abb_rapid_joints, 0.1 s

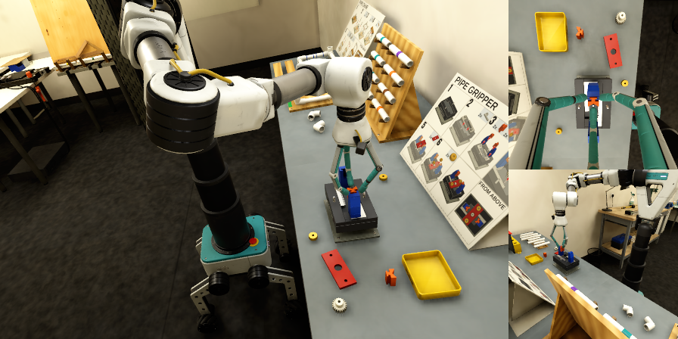R joints 60 76 -81 123 71 -78 -98, 429 -385 157, 0 -2 -100, -84 54 -1, 26, tips 0 -20 200, 17 10 200, -15 9 199. Torso joints 469. Base. Camera 251 -1018 740, -7 80 -59, 98 -6 -19
MoveAbsJ [59.8,76.2,-81.4,123.4,71.2,-77.9,-98.4], vmax, fine, tool0;
g_MoveTo 25.5;
Set_thumb [0.0,-20.4,199.6];
Set_index [17.4,10.3,199.9];
Set_middle [-14.5,8.6,199.4];
Set_torso [469.4];
Set_base [0.0,0.0,0.0];

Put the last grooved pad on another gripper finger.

g_MoveTo 29.9;
Set_thumb [0.0,-21.4,199.6];
Set_index [18.4,11.1,199.9];
Set_middle [-18.7,10.6,199.4];
Set_base [0.0,-0.1,0.0];
